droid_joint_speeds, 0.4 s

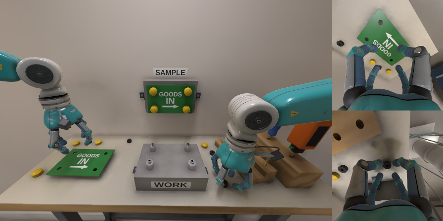R joints 61 44 -86 106 -114 72 133, 378 -177 32, 0 -1 -100, -56 83 0, 34, tips 0 -23 123, 23 0 123, 0 24 123, -24 0 123. L joints 65 61 -80 100 -99 71 -127, 449 294 103, 0 -1 -100, -100 1 0, 60, tips 0 36 123, 36 0 123, 0 -37 123, -37 0 123. Torso joints 570. Base. Head 0 25. Camera 168 0 347, 91 0 -42, 0 -100 0

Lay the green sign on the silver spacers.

[0.00, 0.00, 0.00, 0.00, 0.00, 0.00, 0.00, 0.73, 0.000, 0.000, 0.000, 0.000, 0.000, 0.000, 0.000, 0.000, 0.000, 0.000, 0.000, 0.000, -0.05, -0.03, -0.03, -0.04, -0.06, -0.07, -0.04, 0.53, 0.000, 0.000, 0.000, 0.000, 0.000, 0.000, 0.000, 0.000, 0.000, 0.000, 0.000, 0.000, 0.000, 0.000, 0.000, 0.000, 0.00, 0.00]
